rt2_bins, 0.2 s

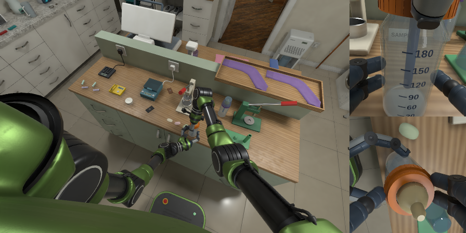R 569 74 133, 15 0 -99, 99 -6 15, 49, tips 0 -33 145, 12 33 146, -12 34 146. L 565 75 48, 97 -18 -19, -18 -98 0, 50, tips 0 34 145, 12 -32 146, -12 -33 146. Base. Camera 99 26 948, 49 19 -85, 35 -94 0

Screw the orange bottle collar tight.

0 128 128 128 128 128 96 188 128 132 127 128 123 127 128 123 127 128 128 128 128 128 128 183 128 128 128 128 128 128 128 128 128 128 128 128
